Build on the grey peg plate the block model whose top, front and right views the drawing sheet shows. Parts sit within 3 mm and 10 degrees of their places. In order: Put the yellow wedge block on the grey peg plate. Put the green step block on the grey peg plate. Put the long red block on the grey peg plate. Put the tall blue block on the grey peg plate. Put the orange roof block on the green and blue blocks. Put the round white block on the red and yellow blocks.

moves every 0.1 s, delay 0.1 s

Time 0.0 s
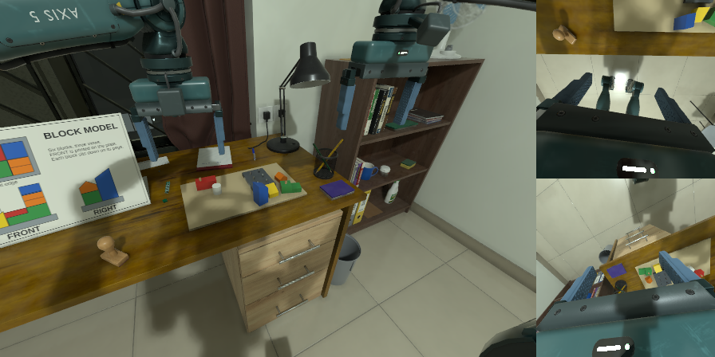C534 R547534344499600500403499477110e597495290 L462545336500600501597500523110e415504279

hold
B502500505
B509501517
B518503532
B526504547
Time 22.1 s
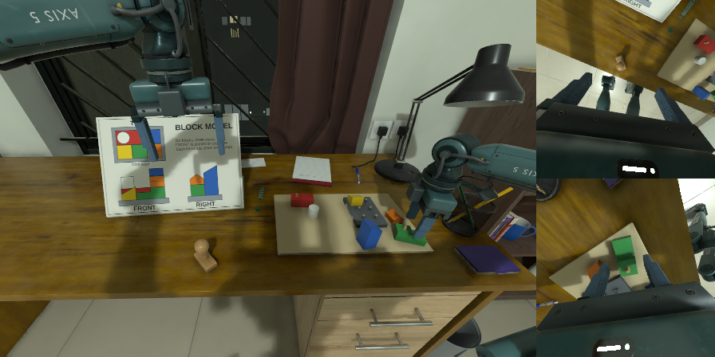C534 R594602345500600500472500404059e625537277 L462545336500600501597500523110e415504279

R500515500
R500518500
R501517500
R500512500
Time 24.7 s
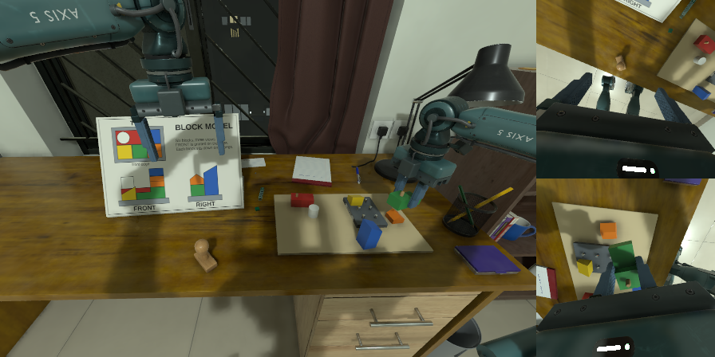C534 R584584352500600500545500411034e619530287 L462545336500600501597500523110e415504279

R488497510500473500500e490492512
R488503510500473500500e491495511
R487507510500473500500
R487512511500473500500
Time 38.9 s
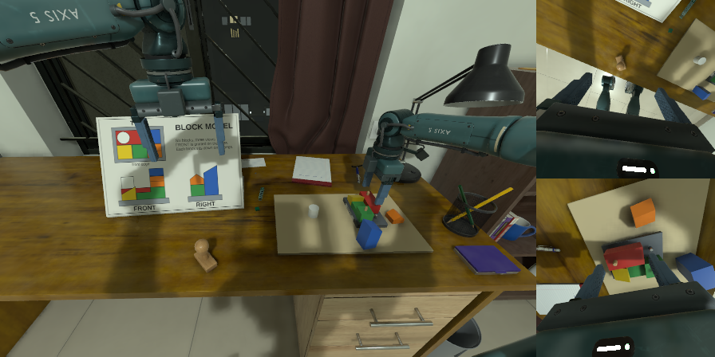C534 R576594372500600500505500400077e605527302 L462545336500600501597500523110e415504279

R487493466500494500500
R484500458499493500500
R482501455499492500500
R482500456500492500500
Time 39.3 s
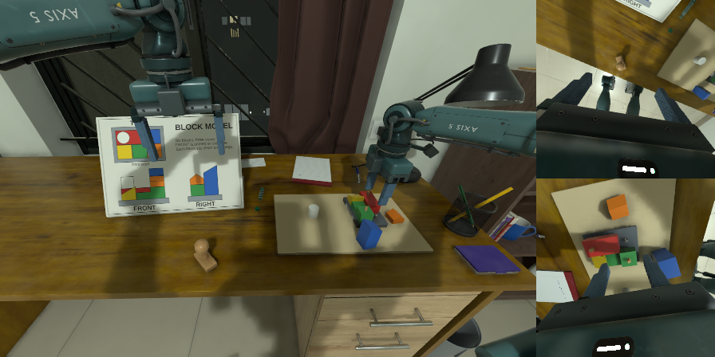C534 R571590359500600500512500401059e611527296 L462545336500600501597500523110e415504279

R484500461500493500500
R488501471499495500500
R493501482499496500500e504499494
R496500491
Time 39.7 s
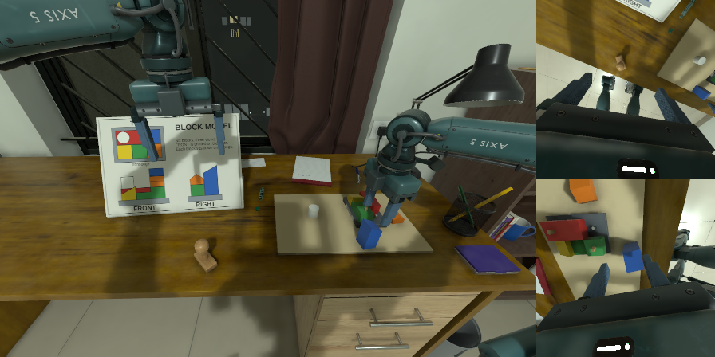C534 R564590342500600500523500403059e617528288 L462545336500600501597500523110e415504279

hold
hold
hold
hold
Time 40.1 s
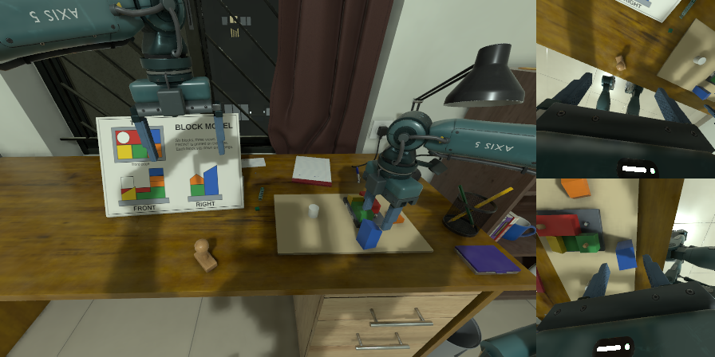C534 R564590340500600500524500403059e618528288 L462545336500600501597500523110e415504279

R499505499
R499510498500501500500
R499516499
R499520500
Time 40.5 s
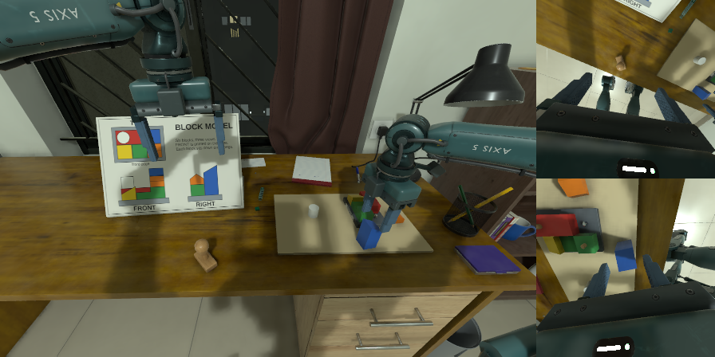C534 R563592340500600500524500403059e618528288 L462545336500600501597500523110e415504279

R500522500
R500522500
R500518500
R500512500e501509501
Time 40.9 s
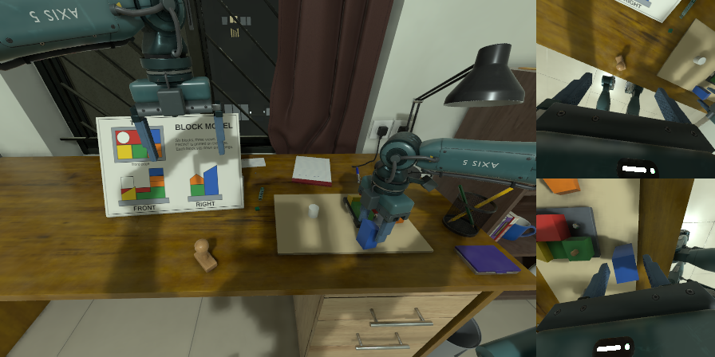C534 R563601340500600500523500403059e617531290 L462545336500600501597500523110e415504279

R500506500e501506500
hold
hold
R500499500500500500467
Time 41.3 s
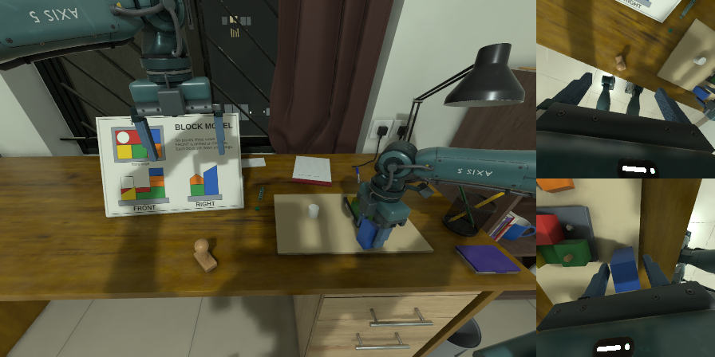C534 R563604340500600500523500403059e617533290 L462545336500600501597500523110e415504279

hold
R500500500
hold
hold
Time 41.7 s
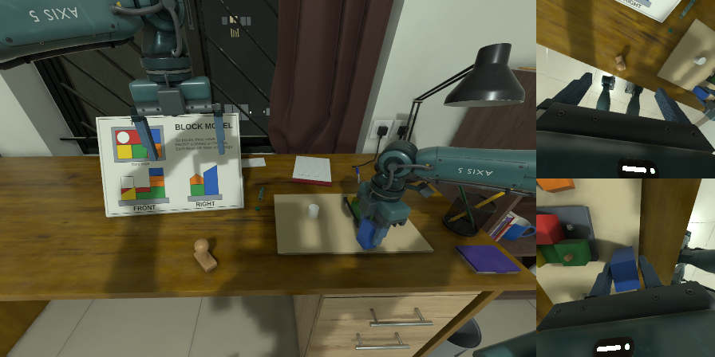C534 R563604340500600500523500403040e617533290 L462545336500600501597500523110e415504279

hold
hold
hold
R500493501500496500500
R501486502500491500500
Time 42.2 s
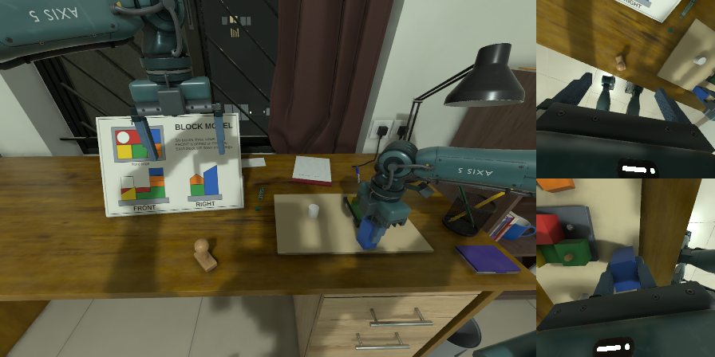C534 R563604340500600500524500403034e617533290 L462545336500600501597500523110e415504279

R503477504500485500500
R504471505499479500500
R504467506499474500500
R504467507500471500500
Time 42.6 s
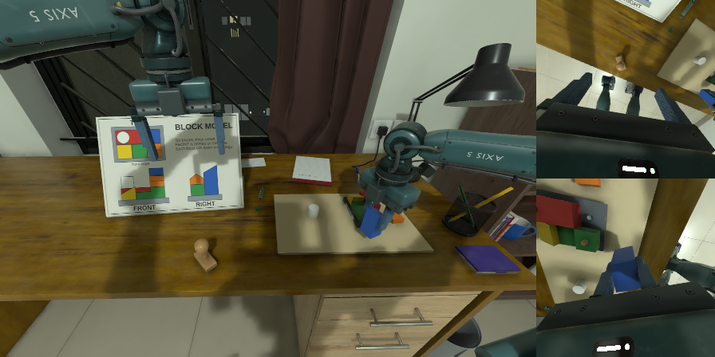C534 R565593341500600500548500412034e618531289 L462545336500600501597500523110e415504279

R505468507500471500500
R505469507500470500500
R505475507500470500500
R505482507500470500500e497492502
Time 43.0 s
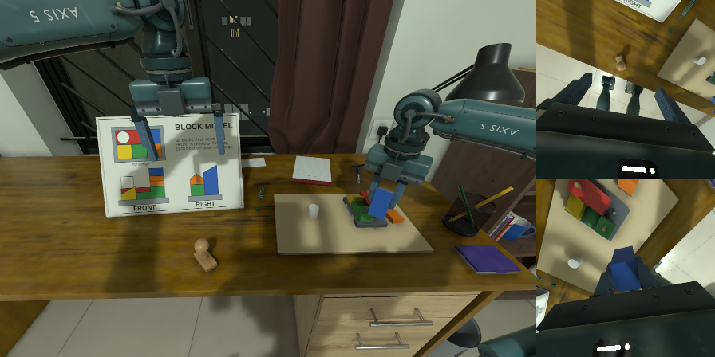C534 R567580345500600500581500441034e617528289 L462545336500600501597500523110e415504279

R505490507500471500500
R505497507500471500500
R505501507500470500500
R505500508500470500500
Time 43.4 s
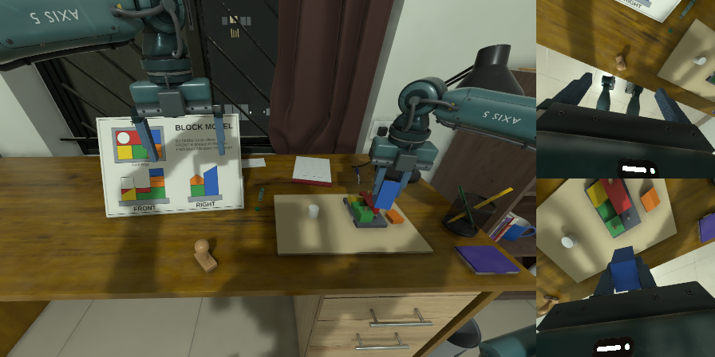C534 R569577348500600500598500481034e616527290 L462545336500600501597500523110e415504279

R504499508500470500500
R504500507500471500500
R505502507500471500500
R505504507500470500500
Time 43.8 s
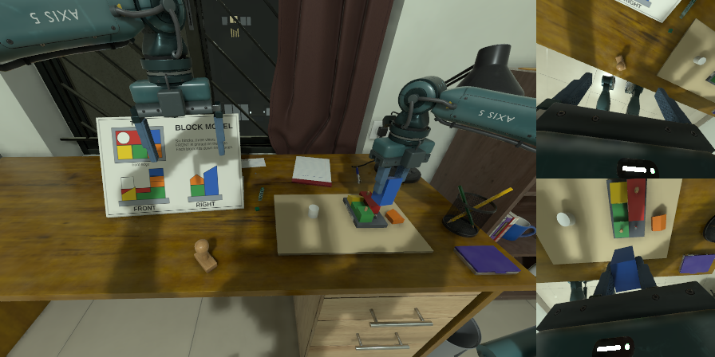C534 R571577351500600500595500531034e615528291 L462545336500600501597500523110e415504279

R505508507500470500500e498499502
R505510507500471500500
R504511507500471500500
R505512507500470500500
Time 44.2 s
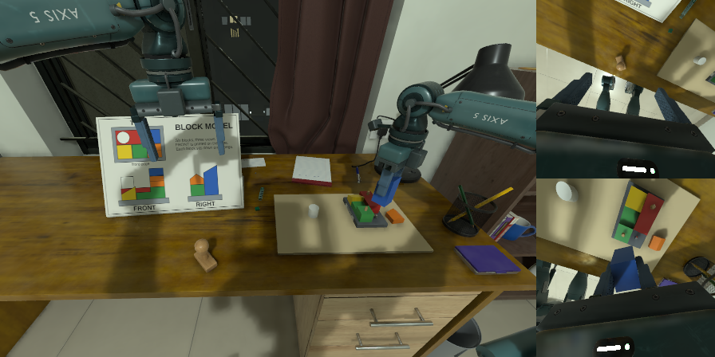C534 R573580354500600500576500564034e615528292 L462545336500600501597500523110e415504279

R505512507500470500500
R505512507500470500500
R505512508500470500500
R505512507500471500500
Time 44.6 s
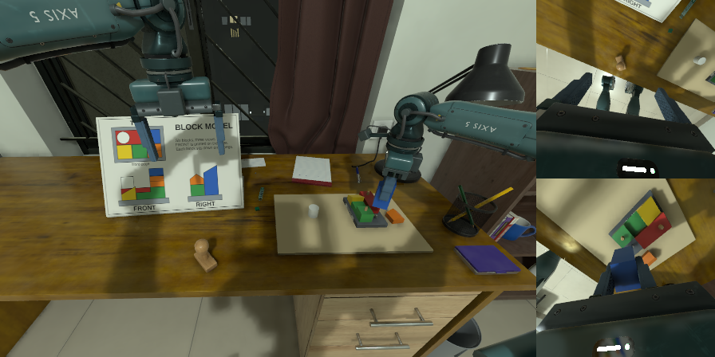C534 R575586357501600500541500591034e614530293 L462545336500600501597500523110e415504279

R504512506500473500500
R504511506500476500500
R503508505500482500500e498499502
R502505503500488500500
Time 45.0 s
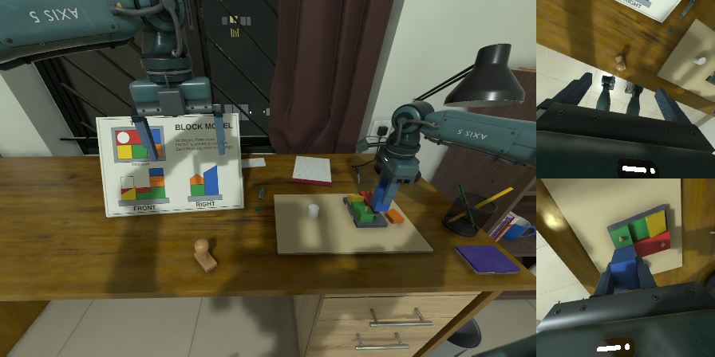C534 R577591360501600500502500600034e613532295 L462545336500600501597500523110e415504279

R500502501501494500500
R500501500
R500500500500500500500
hold
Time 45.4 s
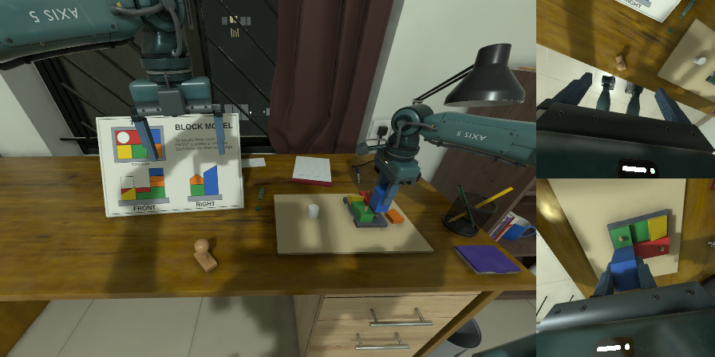C534 R577591360501600501496499600034e613531295 L462545336500600501597500523110e415504279

R500500500
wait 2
R501500499
R502501499499500501500
R502503499
R502505500
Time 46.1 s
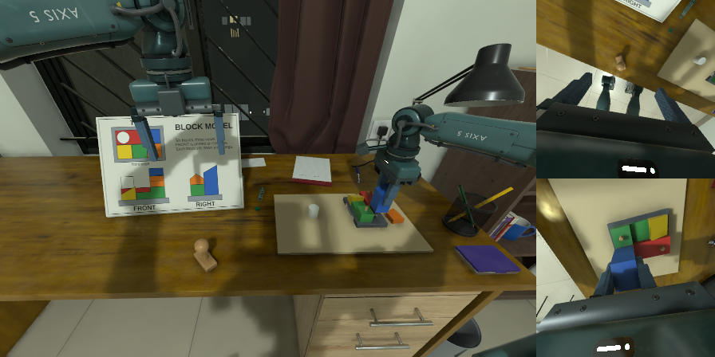C534 R577592360500600500496500600034e613532294 L462545336500600501597500523110e415504279

R501505500
R500505500
R499505500
R500505500
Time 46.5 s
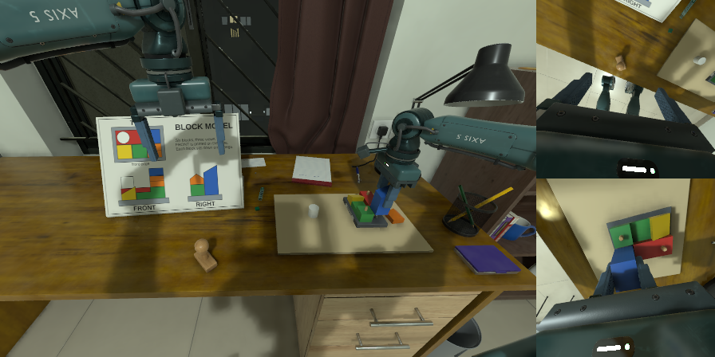C534 R578594360500600499496501600034e613533295 L462545336500600501597500523110e415504279

R500505500
R500505500
R500505500
R500505500
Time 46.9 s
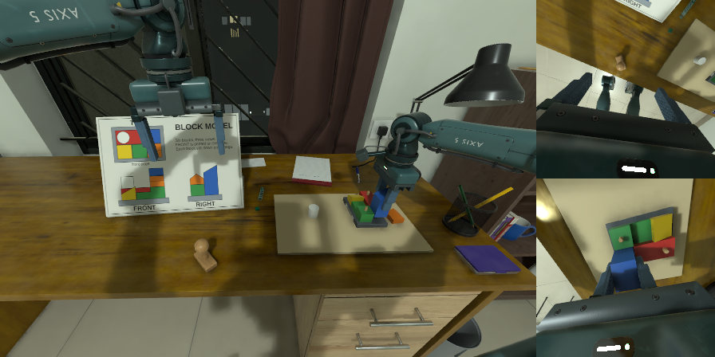C534 R578596360500600499496501600034e613533295 L462545336500600501597500523110e415504279

R500505500
R500505501
R500505501
R500506500
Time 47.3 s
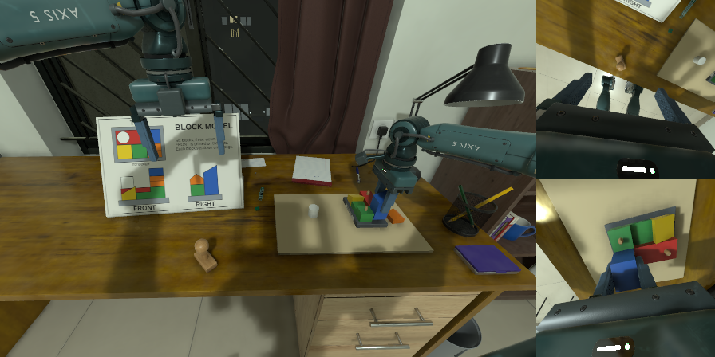C534 R578599360500600499496501600034e613534295 L462545336500600501597500523110e415504279

R500506500
R500505500
R500504500
R500502500
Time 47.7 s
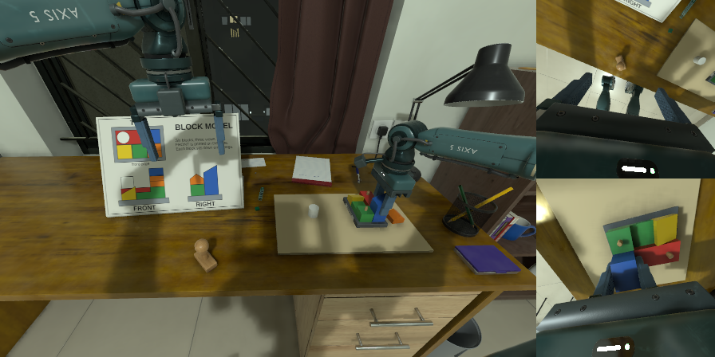C534 R578601360500600499496501600034e613534295 L462545336500600501597500523110e415504279

hold
hold
R500500500
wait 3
R500501500500500500510
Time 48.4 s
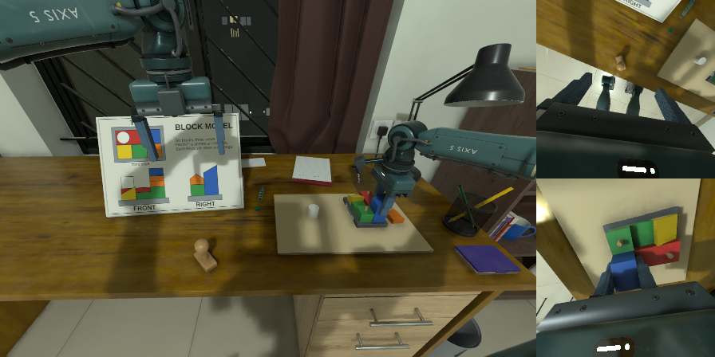C534 R578601360500600499496501600034e613534295 L462545336500600501597500523110e415504279

R500501500500500500506
R500500500
hold
hold
hold
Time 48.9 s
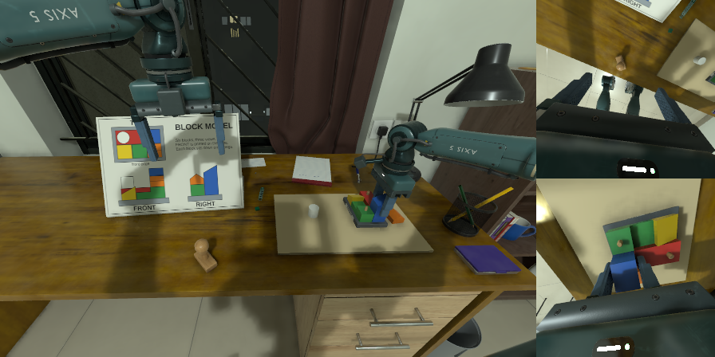C534 R578601360500600499496501600040e613535295 L462545336500600501597500523110e415504279

R500494500
R500487500
R500477500
R501471500
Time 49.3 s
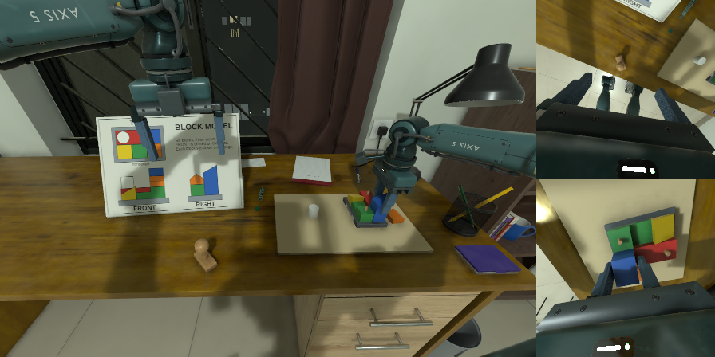C534 R578597360500600499496501600040e613534295 L462545336500600501597500523110e415504279

R503467500
R506468500500499500500
R511474501500497500500
R515483502500496500518
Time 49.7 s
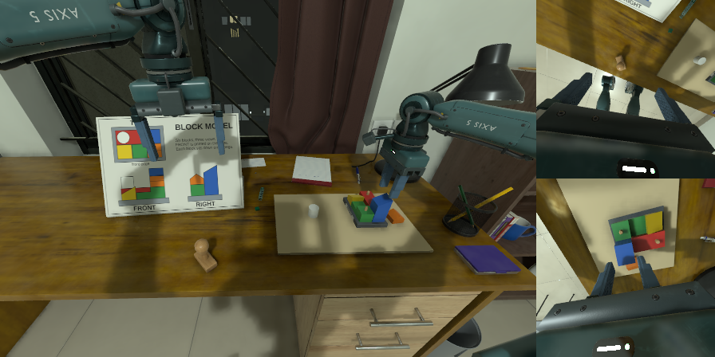C534 R579583360500600500495500600040e614531294 L462545336500600501597500523110e415504279

R519497503500496500500
R520511503500495500500
R520525502500495500500
R517533502500496500500
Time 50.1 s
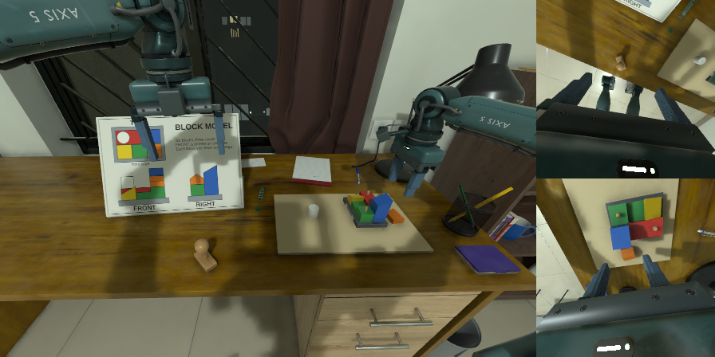C534 R588586362499600500487500599058e616532292 L462545336500600501597500523110e415504279

R513537502500497500500e502508499
R508536502e501506499
R504528501501499499500
R501518500
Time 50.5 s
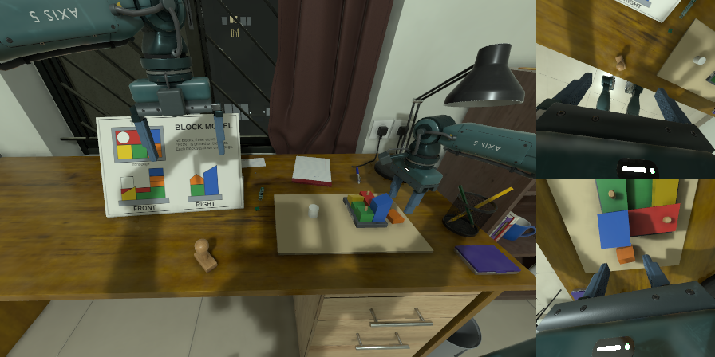C534 R592599362499600500485500599058e616535292 L462545336500600501597500523110e415504279

R500509500500500500500
hold
hold
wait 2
R501503500
